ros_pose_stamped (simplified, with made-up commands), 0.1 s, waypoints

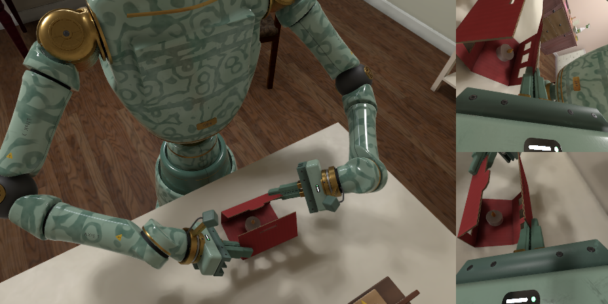R 498 -71 880, 26 80 -53, 92 -4 39, 1. L 410 57 888, -43 -80 -42, -73 3 68, 1. Base. Camera 721 -227 1594, -54 27 -80, 46 89 0
right_pose: {position: {x: 0.4976, y: -0.0707, z: 0.8805}, orientation: {x: -0.568, y: -0.667, z: -0.446, w: 0.184}}
right_gripper: {position: 0.0011}
left_pose: {position: {x: 0.4096, y: 0.0568, z: 0.8881}, orientation: {x: 0.693, y: -0.482, z: 0.061, w: 0.533}}
left_gripper: {position: 0.0011}
base: {forward: 0.0000, left: 0.0000, turn_left: 0.000}

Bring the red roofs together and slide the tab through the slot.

right_pose: {position: {x: 0.4885, y: -0.0703, z: 0.8800}, orientation: {x: -0.558, y: -0.675, z: -0.449, w: 0.176}}
right_gripper: {position: 0.0003}
left_pose: {position: {x: 0.4285, y: 0.0569, z: 0.8789}, orientation: {x: 0.703, y: -0.442, z: 0.026, w: 0.556}}
left_gripper: {position: 0.0000}
base: {forward: -0.0005, left: 0.0006, turn_left: 0.000}
